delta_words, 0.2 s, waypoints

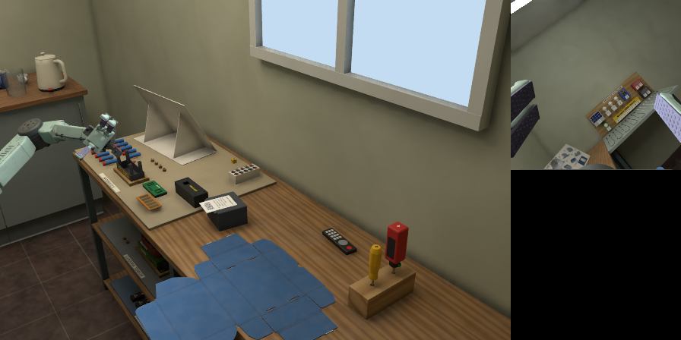R -491 568 1348, 16 -39 -91, -65 65 -39, 120. Base. Camera 980, -1 45 89, 100 3 0

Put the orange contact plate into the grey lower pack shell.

R right 91 down 30 away 93 tipnear 16 ccw 11 tipleft 31
